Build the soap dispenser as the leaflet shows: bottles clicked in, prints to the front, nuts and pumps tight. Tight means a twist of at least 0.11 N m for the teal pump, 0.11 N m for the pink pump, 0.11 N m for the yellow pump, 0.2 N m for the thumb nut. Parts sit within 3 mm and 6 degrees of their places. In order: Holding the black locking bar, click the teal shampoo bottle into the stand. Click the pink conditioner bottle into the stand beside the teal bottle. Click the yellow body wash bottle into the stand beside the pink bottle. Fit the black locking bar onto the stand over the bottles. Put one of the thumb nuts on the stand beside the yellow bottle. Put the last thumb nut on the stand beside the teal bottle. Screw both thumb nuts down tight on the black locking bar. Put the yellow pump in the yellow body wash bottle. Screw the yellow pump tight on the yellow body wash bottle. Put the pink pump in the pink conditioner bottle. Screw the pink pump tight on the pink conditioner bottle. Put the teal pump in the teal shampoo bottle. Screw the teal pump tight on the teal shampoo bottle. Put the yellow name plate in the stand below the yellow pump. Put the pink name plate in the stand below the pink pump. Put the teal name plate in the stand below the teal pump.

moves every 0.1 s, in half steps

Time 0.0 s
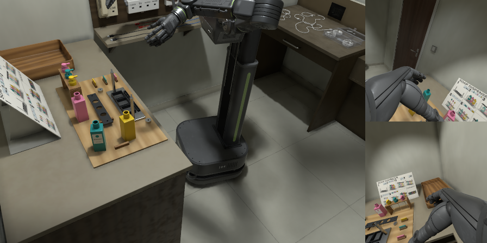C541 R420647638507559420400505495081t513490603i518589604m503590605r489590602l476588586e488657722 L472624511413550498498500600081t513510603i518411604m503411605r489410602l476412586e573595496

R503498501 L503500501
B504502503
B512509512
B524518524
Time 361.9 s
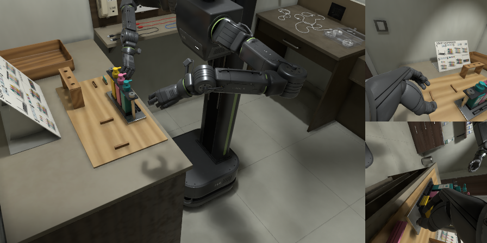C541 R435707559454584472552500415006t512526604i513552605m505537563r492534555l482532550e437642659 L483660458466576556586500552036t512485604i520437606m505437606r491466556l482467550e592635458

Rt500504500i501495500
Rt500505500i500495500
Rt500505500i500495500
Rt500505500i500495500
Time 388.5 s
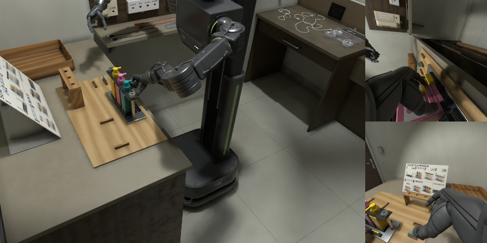C541 R403660592534575443414500449035t513507605i513572606m505536562r491534555l482533550e462629682 L448709532441572464553500415026t513488604i513435605m505462554r492464548l482466544e506643464

L501502484
hold
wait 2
L504502498501500502500
L504504498500500504500
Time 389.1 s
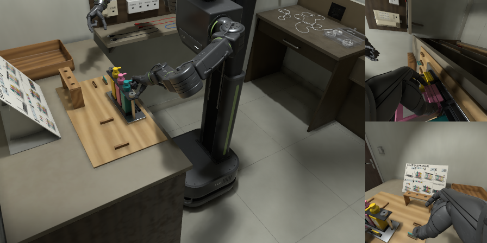C541 R403660592534575443414500449035t513507605i513572606m505536562r491534555l482533550e462629682 L448709530441572464553500415026t513488604i513435605m505462554r492464548l482466544e508643463

L504508498
L504510498
L502512499499500503500
L502512499
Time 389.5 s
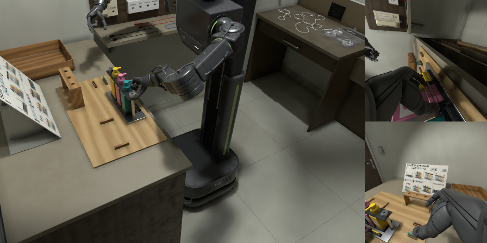C541 R403660592534575443414500449035t513507605i513572606m505536562r491534555l482533550e462629682 L448711530439571463553501415026t513488604i513435605m505462554r492464548l482466544e508646463

L502512499
L502512499
hold
hold
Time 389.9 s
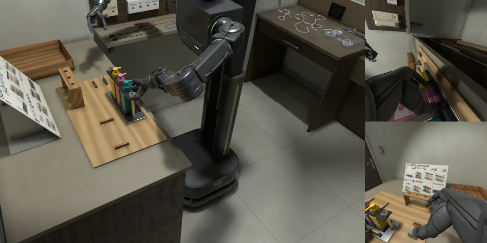C541 R403660592534575443414500449035t513507605i513572606m505536562r491534555l482533550e462629682 L448713530439570463553501415026t513488604i513435605m505462554r492464548l482466544e508648463

hold
hold
R504496498506492504500t500493500i500507500 L504502498t501496500i500504500
R503494496512484507500 Lt500499500i500500501
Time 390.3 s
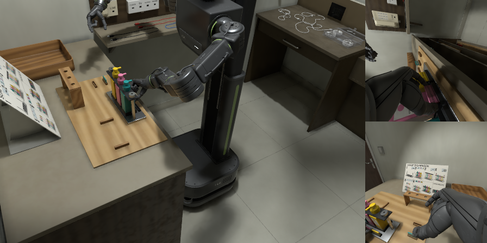C541 R403660592534576444415500448037t513506605i513573606m505536562r491534555l482533550e461629682 L448713530439570463553501415026t513488605i513435605m505462554r492464548l482466544e509648463

R505500491520470515500 Lt500501500i500499500
R506512484525460521500 L502500499t500502500i500499500
R509530476531450529500 Lt500503500i500498499
R513546472531446534500 L502496499t500503500i500498500
